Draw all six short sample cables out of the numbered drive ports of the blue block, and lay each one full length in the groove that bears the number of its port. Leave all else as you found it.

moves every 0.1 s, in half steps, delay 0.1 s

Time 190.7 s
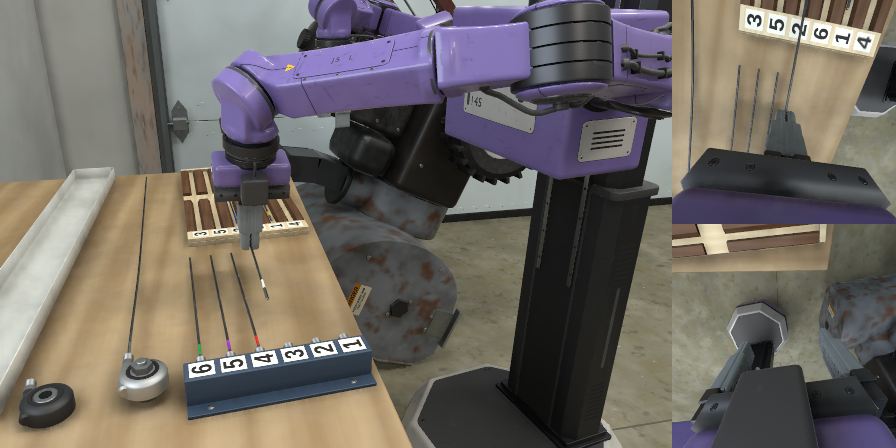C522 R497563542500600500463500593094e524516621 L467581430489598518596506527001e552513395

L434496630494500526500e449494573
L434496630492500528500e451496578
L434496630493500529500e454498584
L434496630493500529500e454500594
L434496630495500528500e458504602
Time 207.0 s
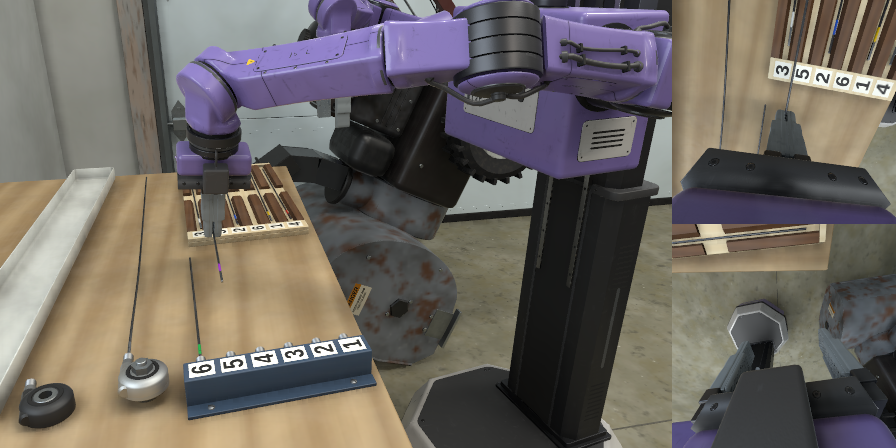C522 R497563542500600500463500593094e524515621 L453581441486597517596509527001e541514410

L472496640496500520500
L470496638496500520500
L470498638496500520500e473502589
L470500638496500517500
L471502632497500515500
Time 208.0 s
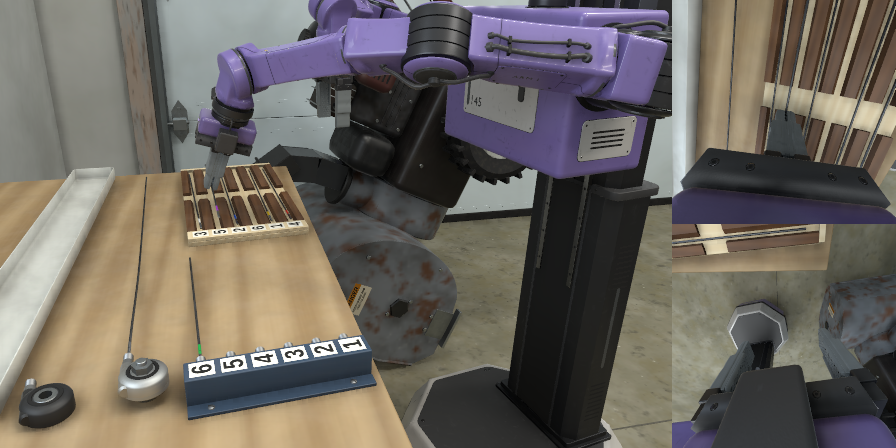C522 R497563542500600500463500593094e524515621 L441582495465593512591531526001e532517447

L495526512
hold
L500506500
L500502500
hold
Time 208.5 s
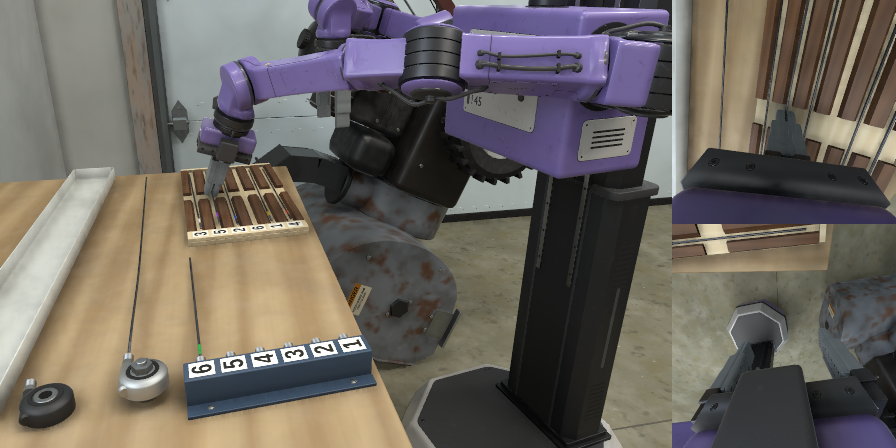C522 R496563542500600500463500593094e524515621 L440587499464592511591533526002e532523452

hold
hold
hold
hold
L500498500500500500510
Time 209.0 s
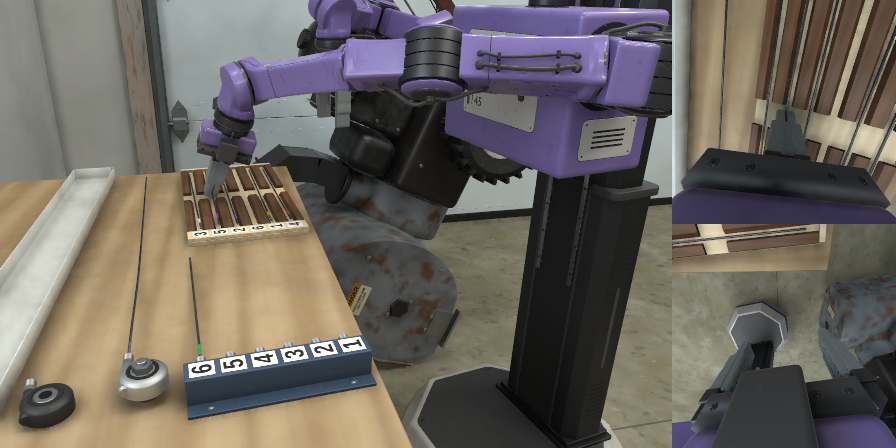C522 R496563542500600500463500593094e524515621 L440587499464592511591533526002e532523453

L500498500500500500508
hold
hold
L502498499
L502486496
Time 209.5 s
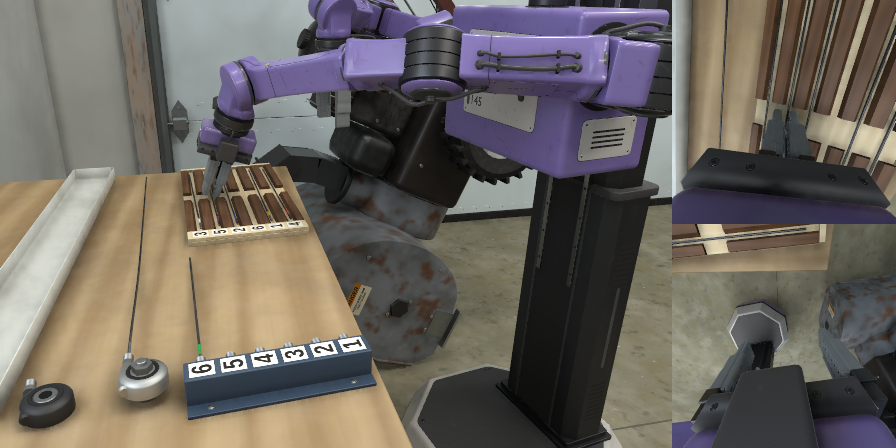C522 R496563542500600500463500593094e524515621 L440587499464592511591533526009e532523453

L503472485500500500511
L506462455500500497500
L512462422
L516470386501500492500
L519480365501500492500e511470383
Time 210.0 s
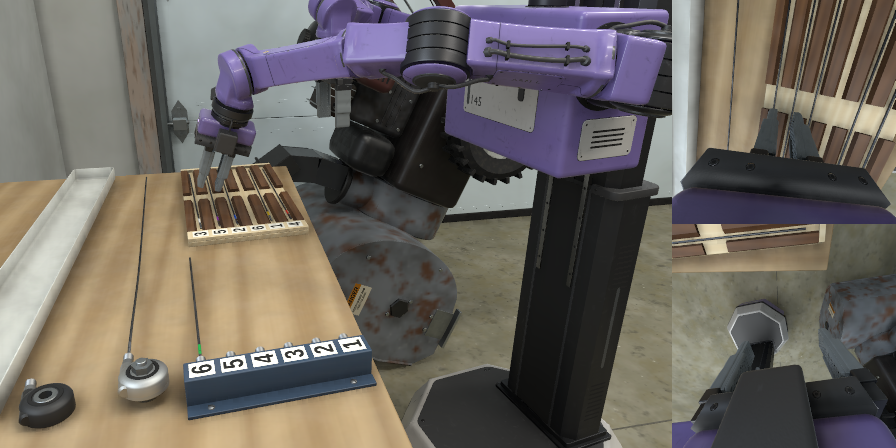C522 R496563542500600500463500593094e524515621 L441580489465593511591532526020e532515441

L522490356501500489500
L522496353500500487500
L523500351500500487500
L523502351500500484500e525504415
L523502351500500484500e528510421
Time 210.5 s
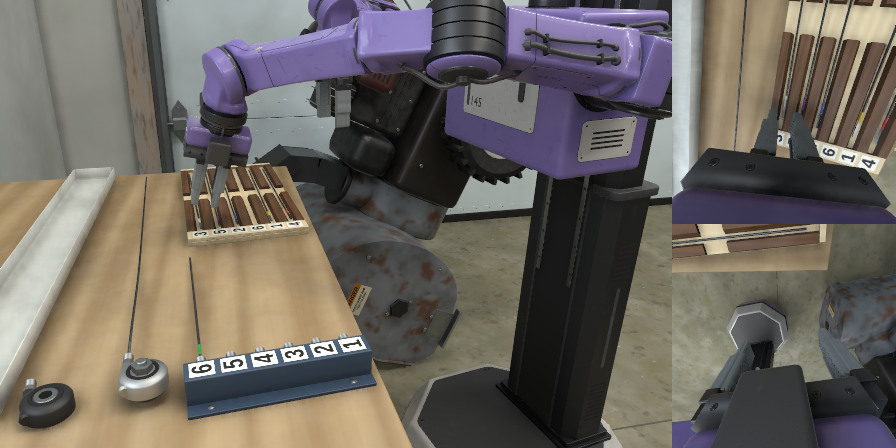C522 R496563542500600500463500593094e524516621 L445579462471595511593525526020e536512423

L522502350500500484500e525516431
L522502350500500487500
L522502353500500487500
L523504354500500487500
L522506356500500487500e516522466
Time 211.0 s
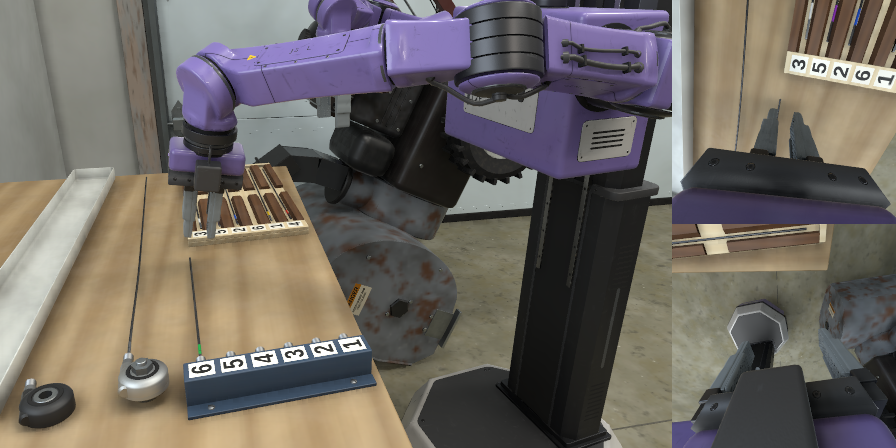C522 R496563542500600500463500593094e524516621 L450579431481597511595516526020e542514408

L521514364499500490500
L518524379501500492500
L515536403
L511544430499500496500
L506542458
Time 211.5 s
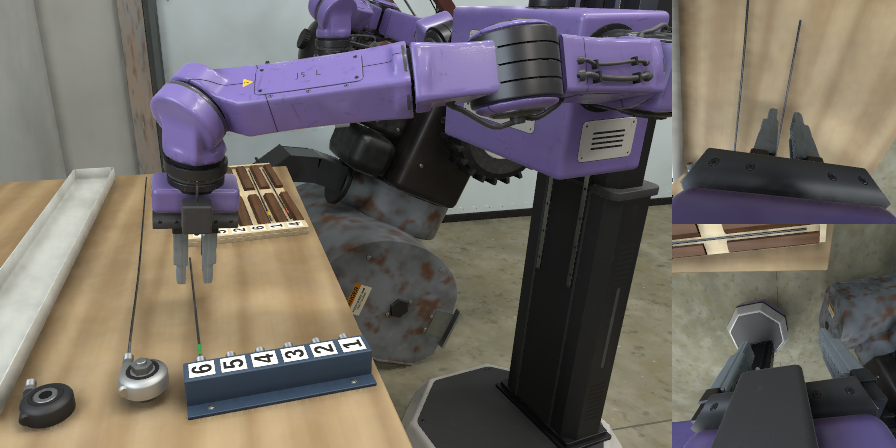C522 R497563542500600500463500593094e524516621 L454584405487598512596510526020e545519402

L502536480
L500522494
hold
hold
L500500500
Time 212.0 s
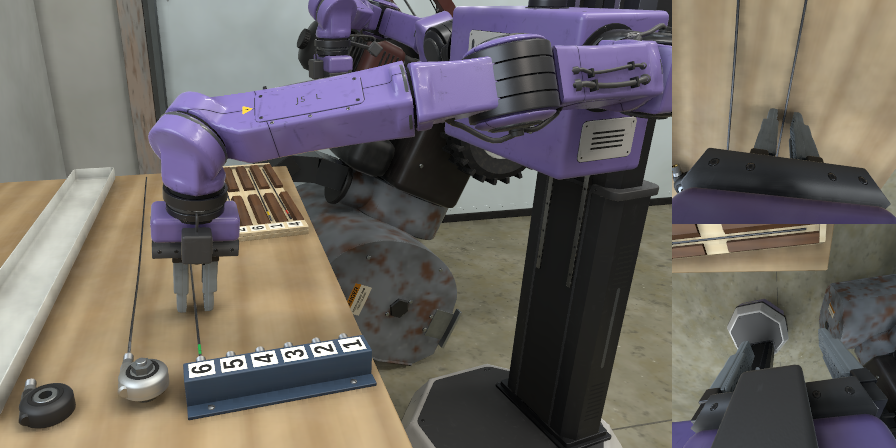C522 R496563542500600500463500593094e524516621 L455590402488599511596509526020e544523402

hold
hold
L500500500500500500480
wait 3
L498500504
L496498511
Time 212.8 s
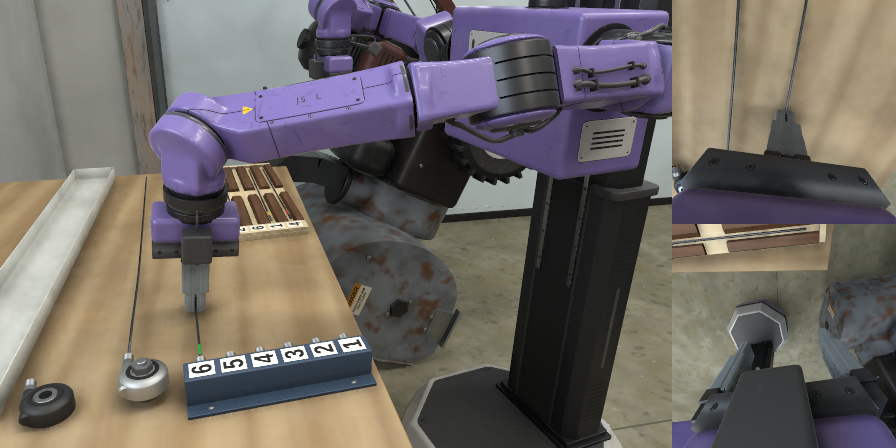C522 R496563542500600500463500593094e524516621 L455590402488599511596509526001e544523402

L494498524
L490498537
L488486547506500500500
L488468547510500502500e500494506
L490454537513500502500
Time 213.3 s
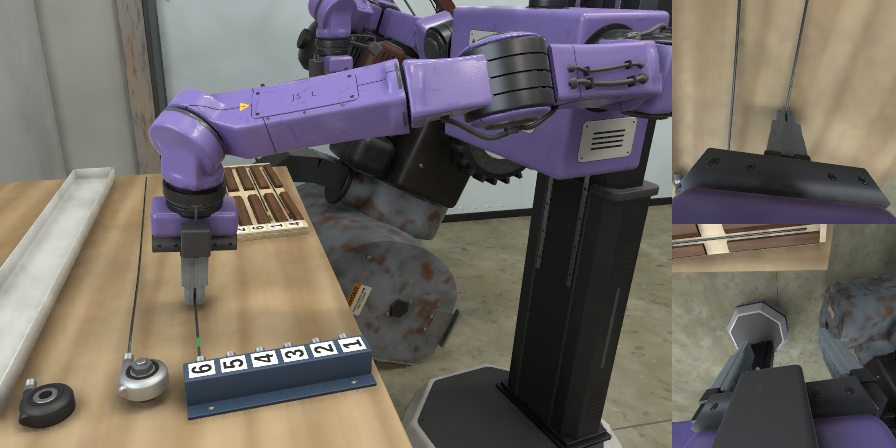C522 R496563542500600500463500593094e524516621 L453589407488599512596509526001e543522404

L494454526
L497466515507500502500
L498480510
hold
hold
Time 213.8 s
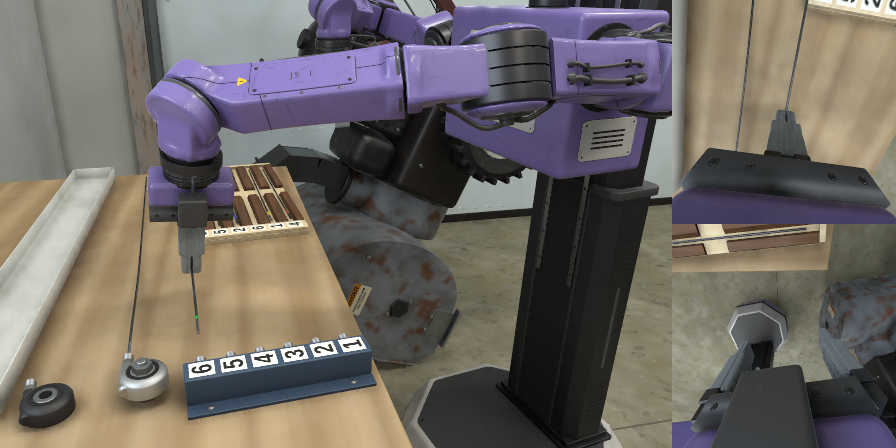C522 R496563542500600500463500593094e524515621 L452581412486597518596509527001e543520405

hold
hold
hold
hold
L502500514
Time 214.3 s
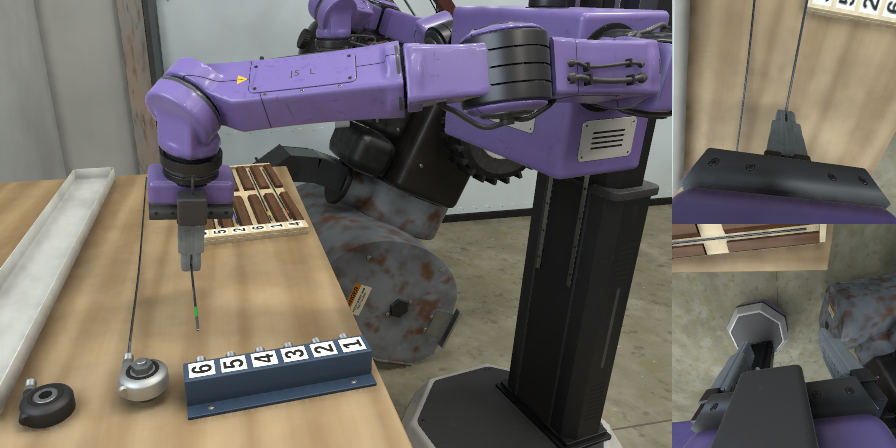C522 R496563542500600500463500593094e524515621 L452581412486597518596509527001e543520405

L503498534
L503498568499500498500
L504496597
L504498622500500497500e485488526
L506496637e482488531
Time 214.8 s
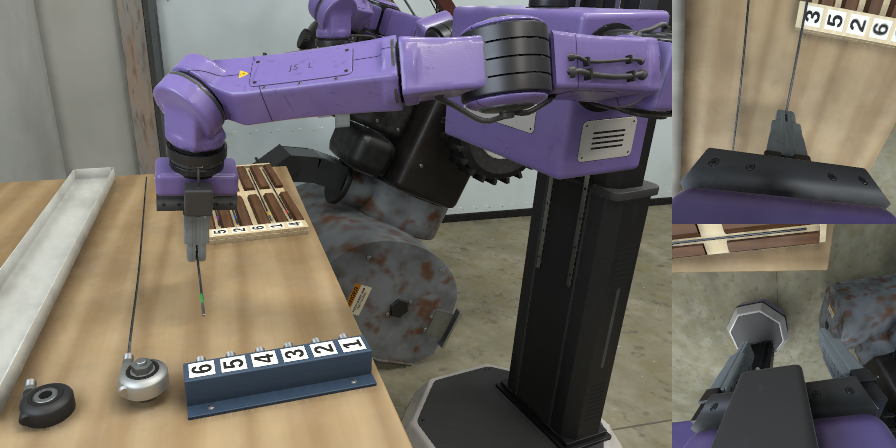C522 R497563542500600500463500593094e524515621 L452581421486598518596508527001e543518406

L507498647503500497500e478490542
L507496647e473488552
L506496649502500496500e474492565
L505496648
L505496648
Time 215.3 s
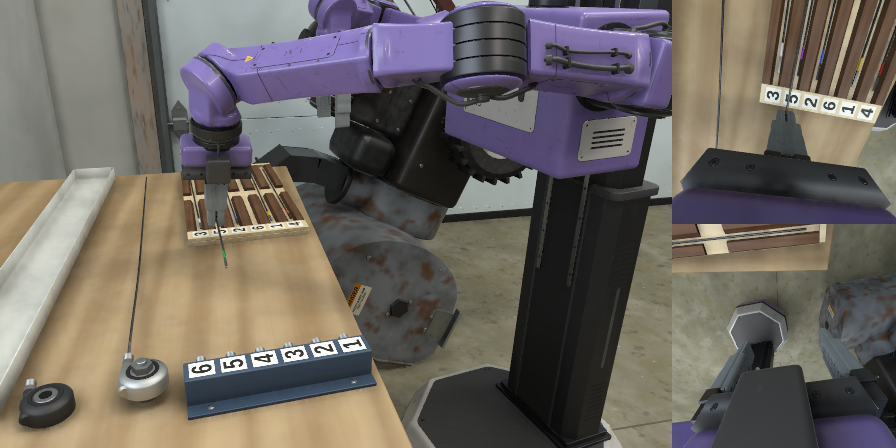C522 R496563542500600500463500593094e524515621 L453580451488598518596507527001e538515415

L507496647502500499500
L507498647502500499500e477508590
L507502644
L506508637502500499500
L504514625
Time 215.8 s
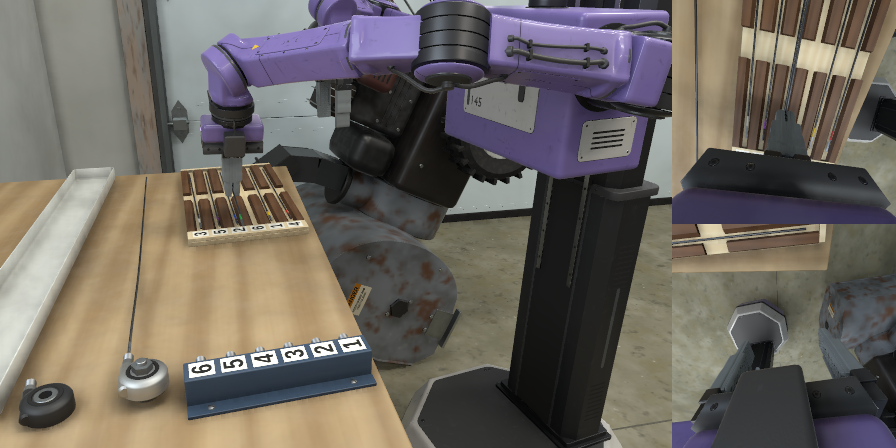C522 R497563542500600500463500593094e524515621 L454580482490598519596504527001e533515433

L503524602
L504532578500500500500
L503534547
L501532523
L501522507
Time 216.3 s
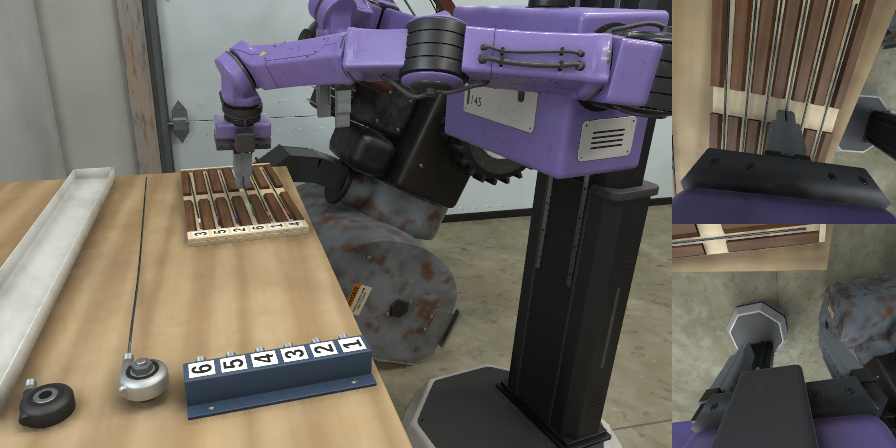C522 R496563542500600500463500593094e524515621 L454585503491598519596503527001e532521451

hold
hold
hold
hold
hold
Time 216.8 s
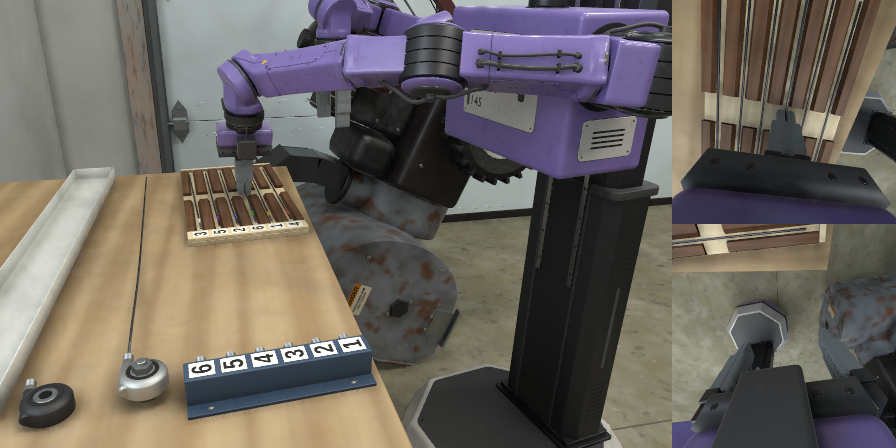C522 R496563542500600500463500593094e524515621 L455588504491598519596504527001e532522452

L500500500500500500518
hold
L500500500
hold
L500492500
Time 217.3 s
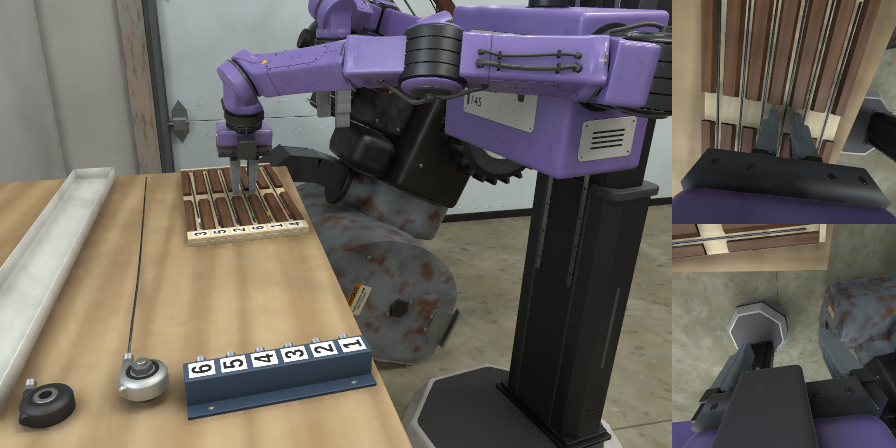C522 R496563542500600500463500593094e524515621 L454588504491598519596504527019e532522453

L500480500
L503458497
L510432494e499460474
L525410489e504438449
L547398481e509420424
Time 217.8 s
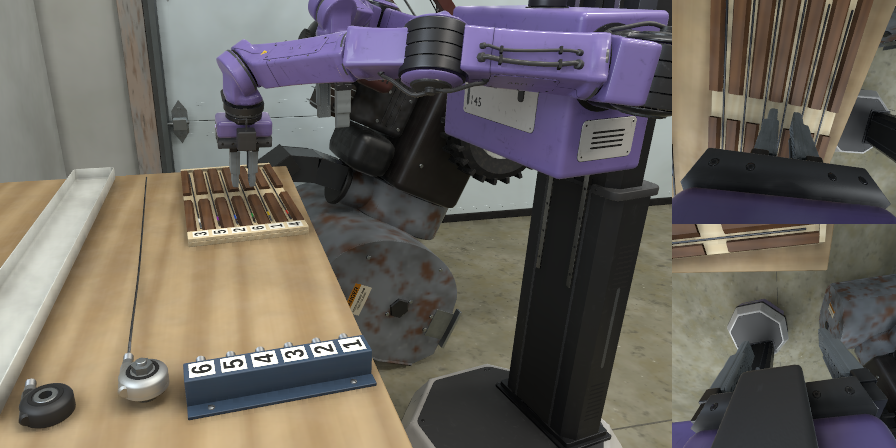C522 R496563542500600500463500593094e524516621 L455582504491598519596504527019e532519451

L565400474e520404415
L572410470e530396424
L566430473e537404445
L553448479e534422469
L534468484e524448485
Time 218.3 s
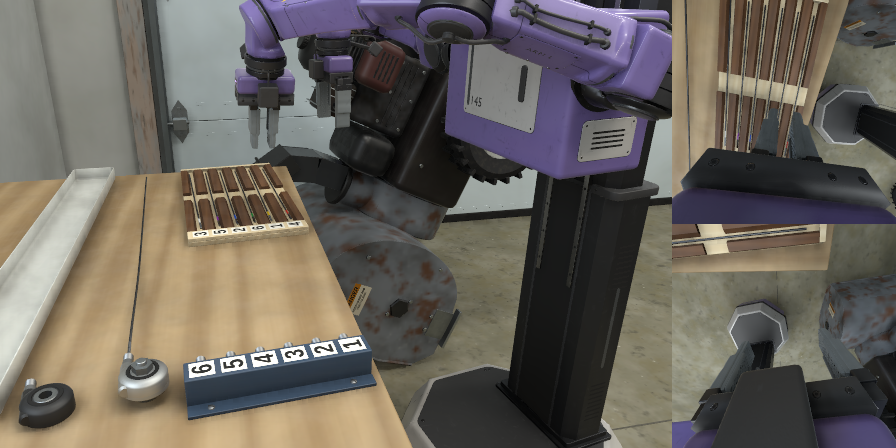C522 R497563542500600500463500593094e524516621 L466563499490598519596505527019e537500436

hold
hold
L502500499
hold
hold
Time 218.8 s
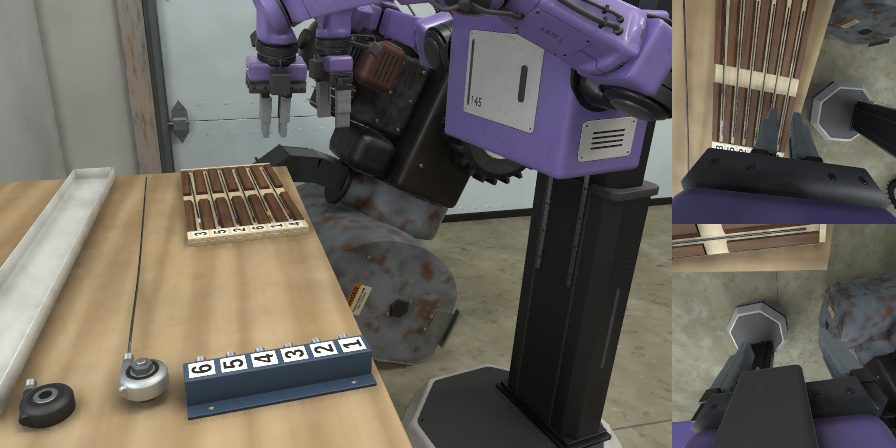C522 R496563542500600500463500593094e524516621 L471559497491598519596504527019e540493434

hold
hold
hold
hold
hold
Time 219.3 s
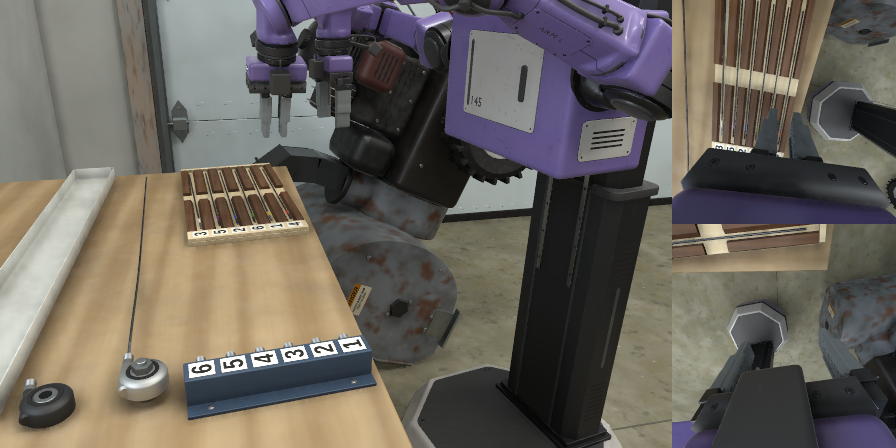C522 R496563542500600500463500593094e524516621 L471559497491598519596504527019e540493434

hold
hold
hold
hold
hold
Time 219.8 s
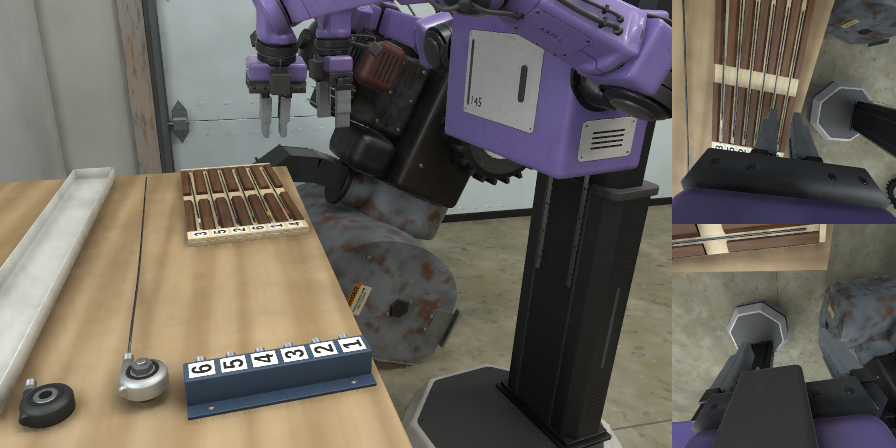C522 R496563542500600500463500593094e524516621 L471559497491598519596504527019e540493434

done
